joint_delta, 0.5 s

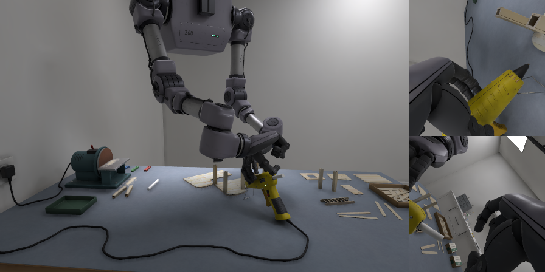R joints 22 -4 60 77 -77 -124, 529 4 195, 39 63 -67, -24 77 58, 18, tips 16 24 108, 23 69 109, 5 44 73, -11 40 65, -27 37 59. L joints -7 -2 71 -121 56 33, 396 39 97, 57 -18 -80, 21 97 -7, 49, tips 15 -15 124, 23 -79 126, 5 -79 125, -14 -78 121, -35 -79 110. Torso joints 639. Base. Camera 980 -514 400, -85 49 -19, 50 87 0

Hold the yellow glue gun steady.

R496500506501503502502t500498500i500501500m500500502r500500501l500500501 L510498479504493489468t501477497i498518498m500514500r501512500l503513500 B500500500
